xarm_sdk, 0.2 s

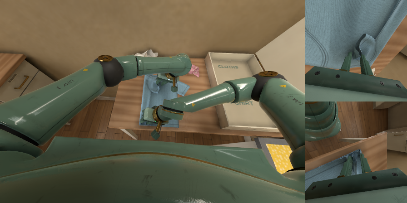R 273 49 26, 0 52 -85, 1 85 52, 24. L 516 -21 28, 20 37 -91, -4 93 37, 26. Base. Head 3 64. Camera 137 3 532, 44 3 -90, 6 -100 0
right.set_servo_cartesian([273.2, 48.8, 26.1, 148.6, -0.4, 179.6])
right.set_gripper_position(185)
left.set_servo_cartesian([515.6, -20.6, 28.3, 157.7, 11.7, 178.0])
left.set_gripper_position(198)
base.move(0.0, 0.0, 0.0)
head.move(3.3, 63.6)

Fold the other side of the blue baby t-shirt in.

right.set_servo_cartesian([272.7, 46.0, 28.7, 150.2, -0.8, 179.6])
right.set_gripper_position(195)
left.set_servo_cartesian([515.2, -24.5, 29.5, 157.8, 11.7, 177.9])
